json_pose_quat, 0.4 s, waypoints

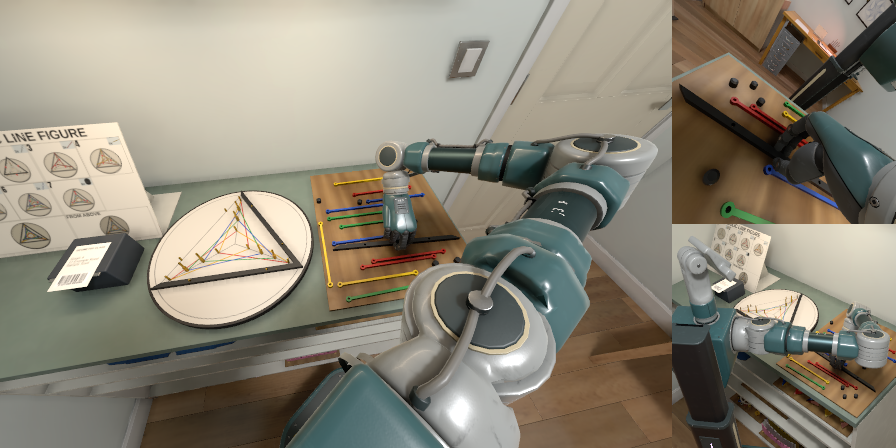R 230 -422 23, -5 4 -100, -79 60 6, 7, tips 16 34 124, 23 57 125, 6 56 125, -10 40 59, -21 40 54. Base. Head -45 51. Camera 105 -59 527, 44 -44 -78, -71 -71 0
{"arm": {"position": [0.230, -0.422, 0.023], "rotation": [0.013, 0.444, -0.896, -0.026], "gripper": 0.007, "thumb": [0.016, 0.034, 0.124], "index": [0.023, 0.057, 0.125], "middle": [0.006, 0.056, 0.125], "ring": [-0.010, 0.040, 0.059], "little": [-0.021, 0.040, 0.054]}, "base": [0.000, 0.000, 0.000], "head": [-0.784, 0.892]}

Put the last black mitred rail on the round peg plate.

{"arm": {"position": [0.229, -0.422, 0.026], "rotation": [0.014, 0.444, -0.896, -0.028], "gripper": 0.000, "thumb": [0.017, 0.051, 0.118], "index": [0.022, 0.050, 0.122], "middle": [0.005, 0.048, 0.121], "little": [-0.020, 0.038, 0.055]}, "head": [-0.782, 0.891]}
